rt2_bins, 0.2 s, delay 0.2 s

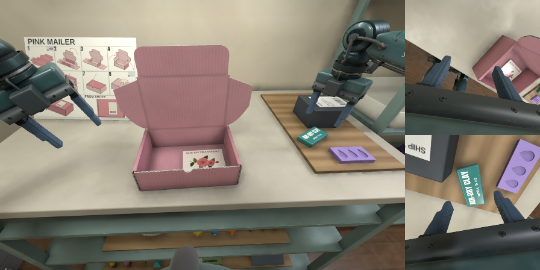R 517 -406 963, 0 0 -100, -88 -48 0, 74. L 423 234 1020, 13 -25 -96, 47 -84 28, 75. Base. Camera 115 -7 1237, 78 -7 -63, -8 -100 0

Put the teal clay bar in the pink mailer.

0 129 128 115 128 128 128 84 128 128 128 128 128 128 81 128 128 128
